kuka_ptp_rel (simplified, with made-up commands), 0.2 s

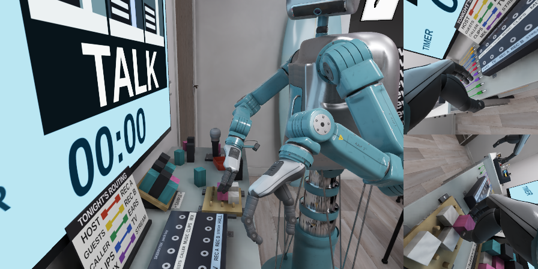R joints 57 -2 -89 85 32 -50 -4, 378 182 73, 36 2 -93, -2 100 1, 31, tips 13 23 124, 21 68 125, 3 69 126. L joints -20 23 45 134 19 -87 -2, 266 541 165, -14 32 -94, -92 -40 0, 58, tips 15 -10 124, 21 -83 125, 4 -84 125. Torso joints 336. Base. Camera 344 987 482, 13 -95 -27, -99 -13 -1

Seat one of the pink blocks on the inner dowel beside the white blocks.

R: PTP_REL {A1 0.13, A2 0.05, A3 0.19, A4 0.41, A5 -0.14, A6 -0.03, A7 0.06}
R: GRIP(32.7)
R: SET_thumb({thumb_x -1.9, thumb_y -9.3, thumb_z 1.7})
R: SET_index({index_x 0.1, index_y 7.3, index_z 1.2})
R: SET_middle({middle_x -0.1, middle_y 5.3, middle_z 1.1})
L: PTP_REL {A1 -0.06, A2 -0.05, A3 0.04, A4 0.09, A5 0.01, A6 0.00, A7 0.00}
